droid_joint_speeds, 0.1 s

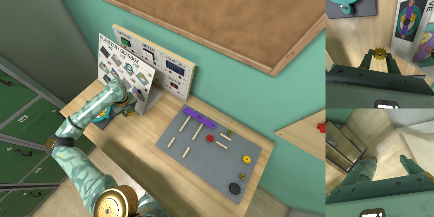R joints 107 66 -72 95 -144 145 153, 505 -403 187, 0 0 -100, 0 -100 0, 110. L joints 114 121 -89 109 133 -126 -47, 245 611 93, 0 -1 -100, 98 18 0, 39. Torso joints 213. Camera 275 229 776, 18 41 -89, 88 -46 -4

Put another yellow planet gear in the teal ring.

[-0.08, 0.00, 0.02, 0.00, 0.01, -0.06, 0.04, 0.00, 0.16, 0.14, -0.03, -0.71, -0.17, -0.14, -0.79, 0.78, 0.016]
